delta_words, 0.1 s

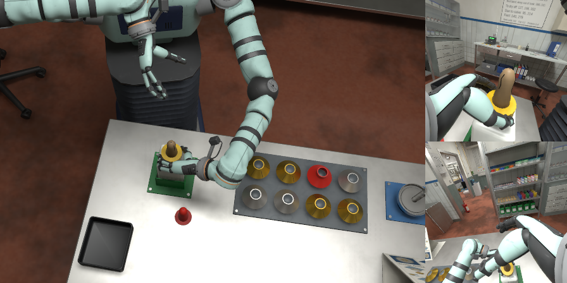R -42 921 598, 76 58 -29, -43 12 -89, 81, tips 13 -10 103, 18 89 104, 3 90 105. L -50 1212 531, -38 57 73, 89 0 46, 55, tips 13 -6 105, 18 -73 106, 3 -73 105. Camera 2186, 5 90 43, 100 -5 0

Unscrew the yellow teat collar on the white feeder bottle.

R right 0 tipaway 0 L down 1 ccw 5 close 15t500486499i500507500m500506499
